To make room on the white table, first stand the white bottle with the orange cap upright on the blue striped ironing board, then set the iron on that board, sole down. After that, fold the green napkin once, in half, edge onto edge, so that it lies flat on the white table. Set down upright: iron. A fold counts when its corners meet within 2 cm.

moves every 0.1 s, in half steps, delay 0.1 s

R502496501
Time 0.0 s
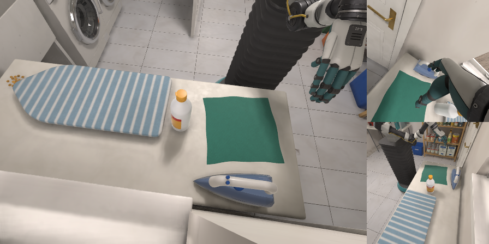C565 R592587324500600500488500401096t515488623i521606624m504606625r487607622l472604602e611592402

R490496502498506499500
R472498505493518498500
R454498507489528497500
R447498509484534496500
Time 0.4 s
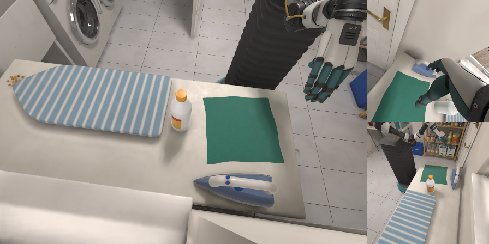C565 R589587324501600497480498402096t515488623i521606624m504606625r487607622l472604602e609593403

R443496510482536494500
R443496512482536494500
R444494514482536494500
R444494514483536496500
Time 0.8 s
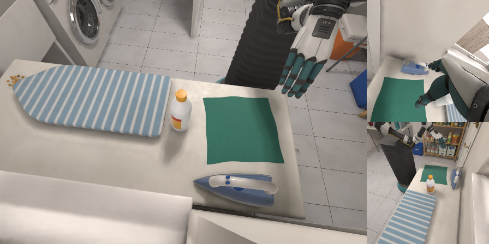C565 R577587325503599485456488411096t515488623i521606624m504606625r487607622l472604602e605598405

R446492516483536496500
R447492517483536496500
R449492519481536497500
R451492520481536497500
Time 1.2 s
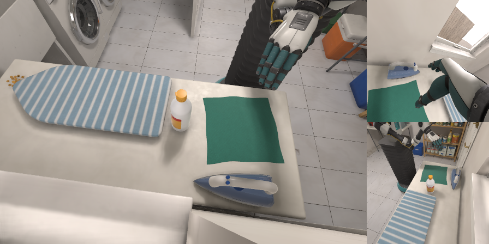C565 R565586327501596472435479427096t515488623i521606624m504606625r487607622l472604602e601603408

R455492519482536494500
R457492519482536494500
R459494518481536497500
R461494518481534497500
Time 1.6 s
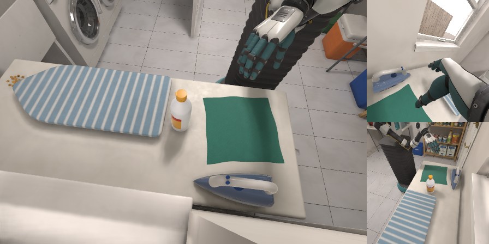C565 R555585330496591460418474449096t515488623i521606624m504606625r487607622l472604602e597607411

R464494519481534497500
R466494519483536496500
R469496516481536497500
R473498515481536497500
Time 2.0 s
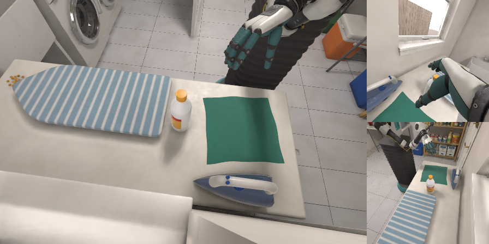C565 R547584333487586450408471474096t515488623i521606624m504606625r487607622l472604602e596610413

R473498515481536499500
R474498513481536499500
R476498512481534499500
R478500512479534497500
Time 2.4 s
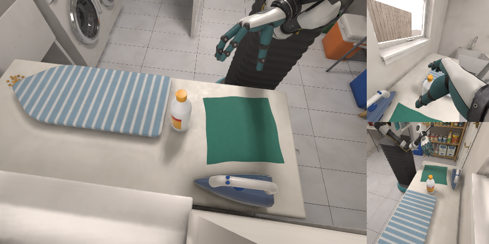C565 R540584335475579443404471502096t515488623i521606624m504606625r487607622l472604602e595611415

R480500511479534497500
R480500509479536499500
R480500509479534499500
R480500509479534497500
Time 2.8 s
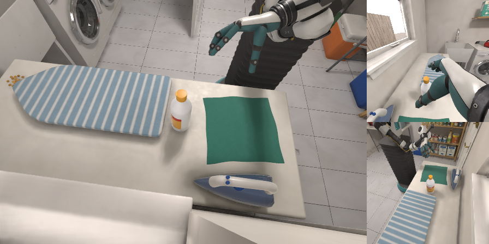C565 R535584337462570440408475529096t515488623i521606624m504606625r487607622l472604602e594611415

R480500511479534497500
R478500512477534498500
R476500512477534500500
R474500513479534497500
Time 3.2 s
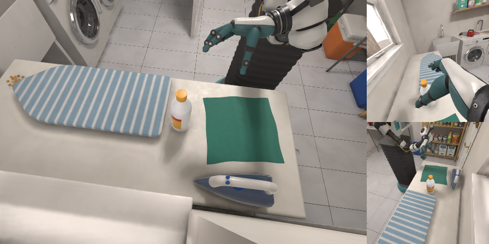C565 R530585339449562440417483553096t515488623i521606624m504606625r487607622l472604602e592610414

R473498515479534497500
R473498517479534497500
R474498519479532499500
R476498518482530500500
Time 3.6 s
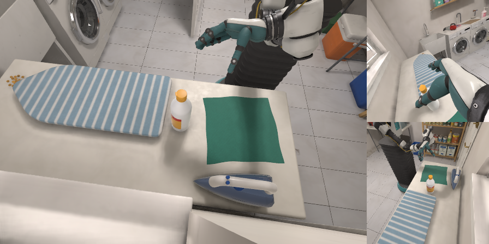C565 R523585342436554445432494573096t515488623i521606624m504606625r487607622l472604602e588608412

R484498516486522501500
hold
R501496504
hold
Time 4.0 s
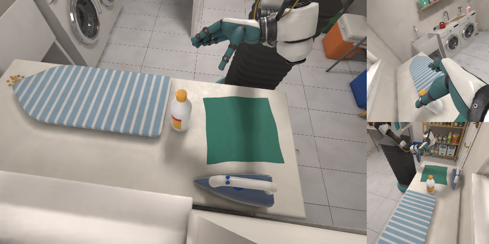C565 R520585344430550449442500581096t515488623i521606624m504606625r487607622l472604602e585607411

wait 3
R504494501
R505492503
hold
hold
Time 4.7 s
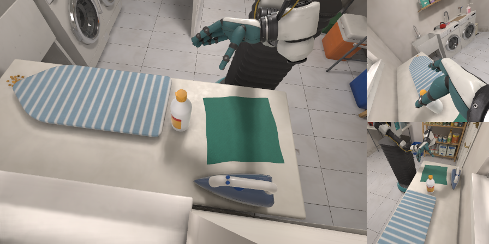C565 R520585344430550449441500581096t515488623i521606624m504606625r487607622l472604602e585606411

hold
R502498501
R502504501
R502514501e498516499
R502524501e497532497
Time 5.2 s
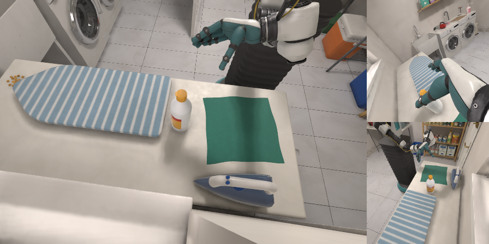C565 R520586344430550449441500581096t515488623i521606624m504606625r487607622l472604602e585607411

R502538501e497546495
R502542501500500500500e497550497
R502552501e498554500
R503552503e498554500
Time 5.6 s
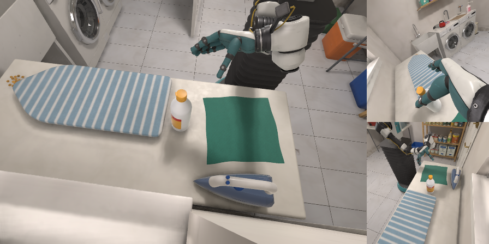C565 R520595344430550449441500581096t515488623i521606624m504606625r487607622l472604602e585615411

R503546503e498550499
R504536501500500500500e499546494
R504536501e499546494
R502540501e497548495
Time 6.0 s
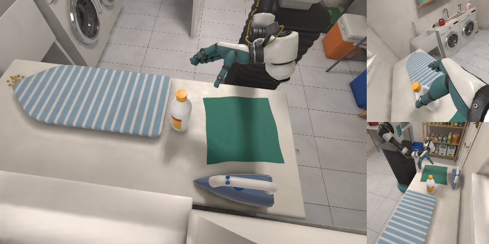C565 R520605344430550449441500581096t515488623i521606624m504606625r487607622l472604602e585625411

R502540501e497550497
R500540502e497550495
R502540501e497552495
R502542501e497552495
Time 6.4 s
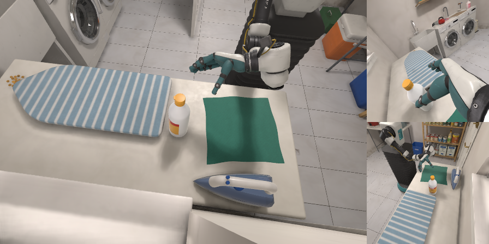C565 R520614344430550449441500581096t515488623i521606624m504606625r487607622l472604602e585635410

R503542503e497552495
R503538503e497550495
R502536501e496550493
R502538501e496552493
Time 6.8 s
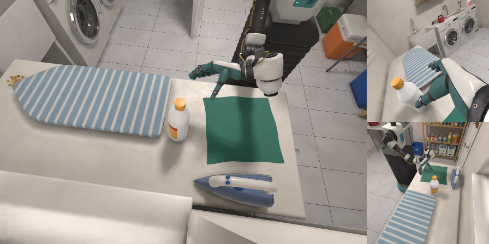C565 R520623344430550449441500581096t515488623i521606624m504606625r487607622l472604602e585646409

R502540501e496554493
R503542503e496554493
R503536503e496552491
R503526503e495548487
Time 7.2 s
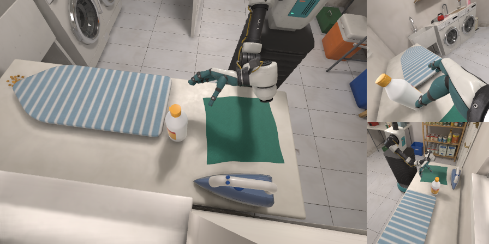C565 R520632344430550449441500581096t515488623i521606624m504606625r487607622l472604602e584657407

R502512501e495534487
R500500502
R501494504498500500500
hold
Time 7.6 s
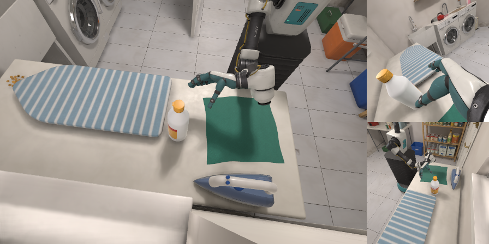C565 R520634344430550449441500581096t515488623i521606624m504606625r487607622l472604602e584664405

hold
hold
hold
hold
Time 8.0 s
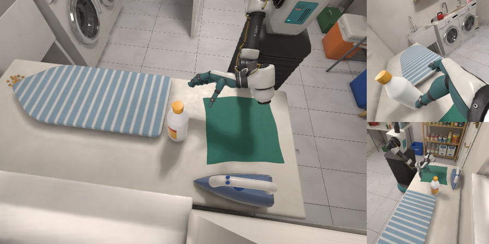C565 R520635344430550449441500581096t515488623i521606624m504606625r487607622l472604602e584664405

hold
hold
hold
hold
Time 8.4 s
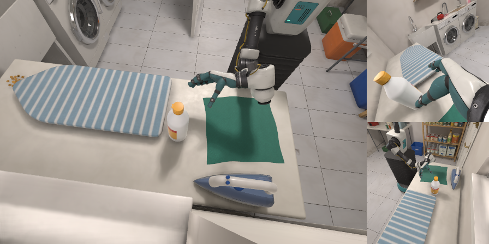C565 R520635344430550449441500581096t515488623i521606624m504606625r487607622l472604602e584664405

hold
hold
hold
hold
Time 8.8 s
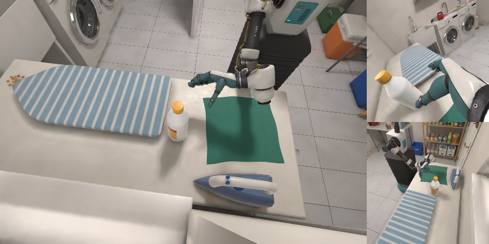C565 R520635344430550449441500581096t515488623i521606624m504606625r487607622l472604602e584664405

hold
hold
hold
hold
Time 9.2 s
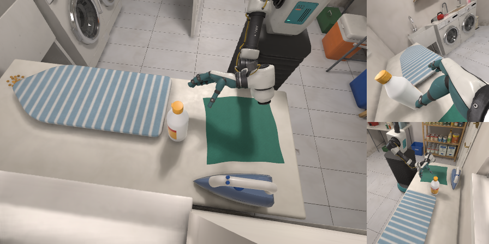C565 R520635344430550449441500581096t515488623i521606624m504606625r487607622l472604602e584664405

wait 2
R483498473500498500500
R464502445502496500500
R447514429502494500500
R444528432
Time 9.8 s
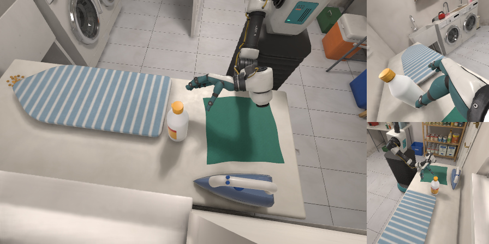C565 R517635339431550448440500580096t515488623i521606624m504606625r487607622l472604602e581661403

R445538444
R447542453498498500500
R452536463
R456526466
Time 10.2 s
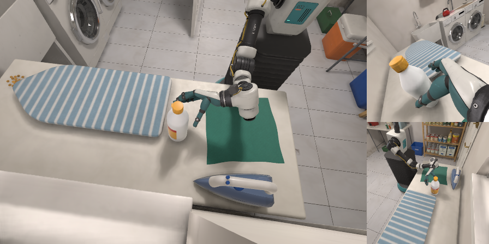C565 R505643327432551447439500579096t515488623i521606624m504606625r487607622l472604602e575655399

R459516469
R464510472
R480504484
R493500496
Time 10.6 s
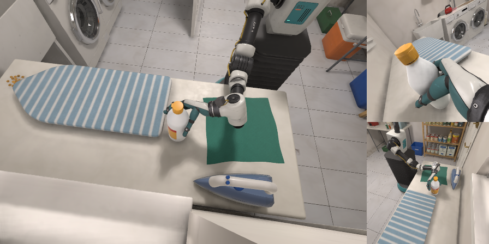C565 R496648319432550447439500579096t515487623i521606624m504606625r487607622l472604602e570649396

R500498502
hold
hold
Rm500488500r500488500l500491504
hold
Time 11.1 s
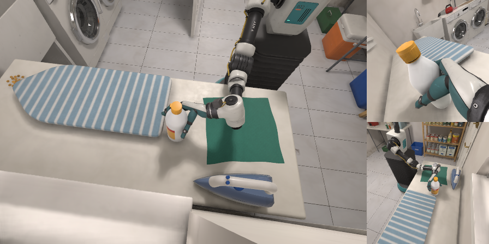C565 R495648319432550447438500579096t515487623i521606624m504606625r487606622l472604602e570648395

Rm500488500r500489500
Rm500488500r500489500l501493503
Rm500488500r500488500l501486503
Rm500488500r500488500
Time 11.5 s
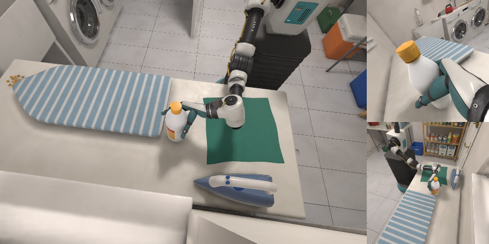C565 R495648319432550447438500579095t515487623i521606624m504589625r488590622l472593607e570648395

Rt500518504i500492502m500499499r500505500l500504499
Rt501538505i499483504m500498499l500511498
Rt501551501i499476504m500493498l500509498
Rt500540500i499480503m500485498r500495500
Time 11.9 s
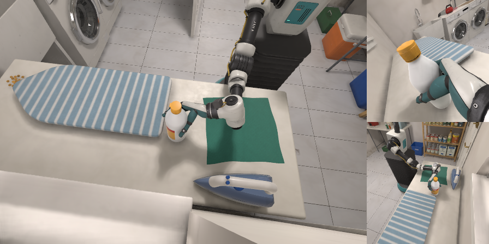C565 R496648319432550447438500579080t516499626i521598626m504590625r487593622l472594607e570648395

R501490504t501539498i500477502m500478496r500494500
R500480502t501538498l500496502
R500464500t501538498r500495500
R502444501
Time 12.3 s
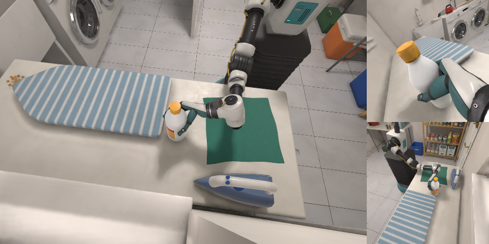C565 R495647319432551447438500579073t514503626i520592627m503589625r487592622l473593608e570648395

R505430503t503538498i500484502m501478496r501494500l500497501
R507424504
R505428505
R503436503
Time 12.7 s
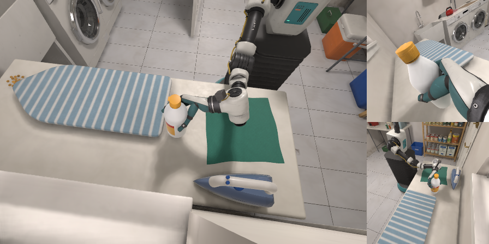C565 R495635319432550447438500579074t513502626i520594627m503588625r487591622l473589609e569644393

R503456503
R503474503
Rt504538498i500481501m501480496
hold
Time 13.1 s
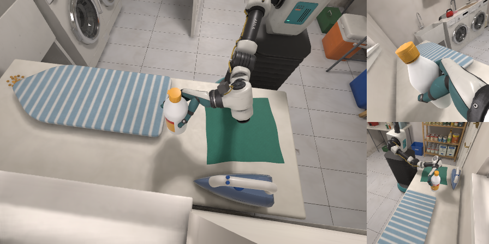C565 R495629319432550447438500579073t513502626i520593627m503588625r487591622l473589609e569641391

hold
Ri500486501m501479496r500494500
hold
R505490503
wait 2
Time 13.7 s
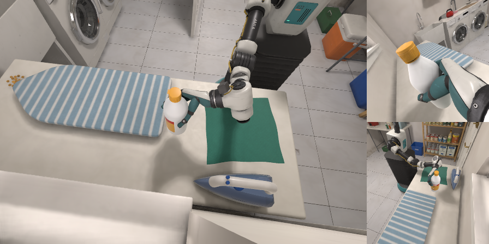C565 R495629319432550447438500579072t514503626i520591627m503588625r487591622l473589609e569641391

R503492505502500500500
hold
R503492503
R489492515
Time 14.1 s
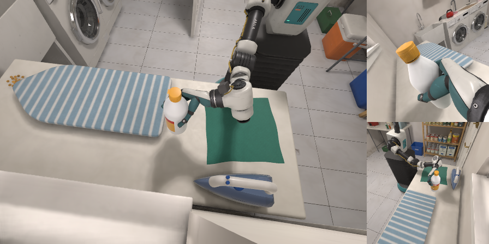C565 R495629319432550447438499579072t514503626i520591627m503588625r487591622l473589609e569641391

R464492536500504500500
R436492559500506500500
R419492574500506500500
R415492579500506500500
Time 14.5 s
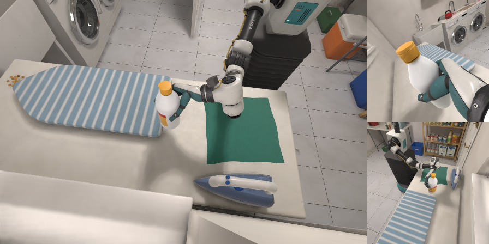C565 R486629326431550449440499580072t514503626i520591627m503588625r487591622l473589609e564643394

R415492579500508500500
R416490577500508500500
R415490579500508500500
R415490579500508500500
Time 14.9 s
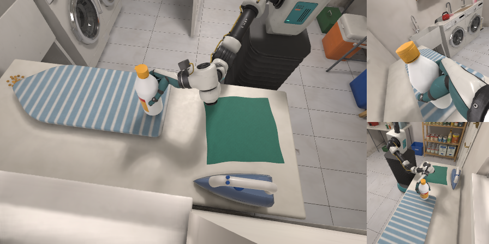C565 R468629341428550452444500583072t514503626i520591627m503588625r487591622l473589609e551646403

R415492579502508500500
R417492579502508500500
R415492579500508500500
R415490579500508500500
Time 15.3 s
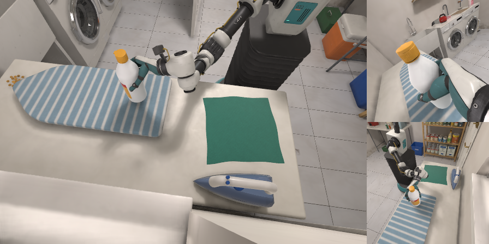C565 R449629357426550456448499586072t514503626i520591627m503588625r487591622l473589609e538645413

R418490576500508500500
R421490573500508500500t503536499m501479497r501493501
R427492570500506500500
R430494567500506500500
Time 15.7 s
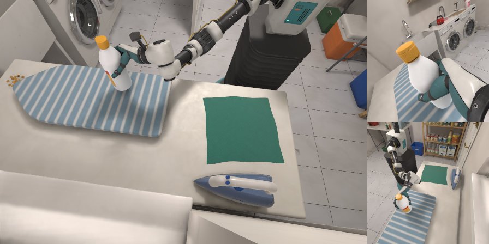C565 R432629371424550459453500588072t514502626i520591627m503588626r487591622l473589609e528641423

R437498561500506500500r501495500
R454510547
R478524528
R499532511502502500500
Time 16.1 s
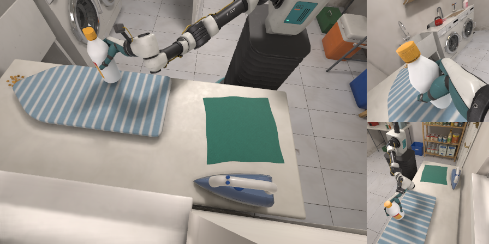C565 R419631382422550462456500590073t514502626i520591627m503588626r487591622l473589609e522637429

R505522505
R507508502
R505500503
hold
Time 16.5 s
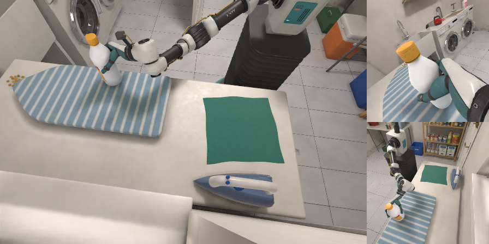C565 R419637382422550463456499590073t514502626i520591627m503588626r487591622l473589609e522639431

R505492503
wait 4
R507490504
hold
hold
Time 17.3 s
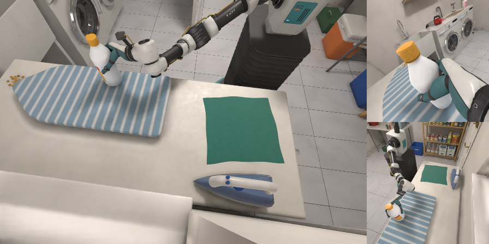C565 R419637382422550463456499590073t514502626i520591627m503588626r487591622l473589609e523639430

hold
R505492503
R503496503t502528500i501490501m501485498r500496500
Rt501509501i500497501m500495500r500499500
R505496503t500499500i500501500m500501500r500501500l500501500
R505494503t500497500i500502500m500503500r500503500l500503499
